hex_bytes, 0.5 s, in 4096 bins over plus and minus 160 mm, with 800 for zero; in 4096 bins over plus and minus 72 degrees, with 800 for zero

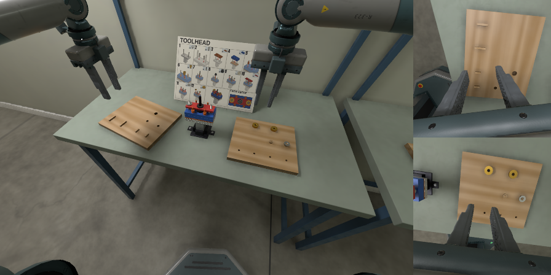R 189 340 452, -1 100 1, 96 1 -27, 32. L -352 354 533, 0 100 0, 27 0 96, 52. Base. Head 2 49. Camera 1400, 0 76 65, 100 0 0

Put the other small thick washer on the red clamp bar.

807CC8A557F97FC7FEBFF7FB8007FE800800800979800800800800800
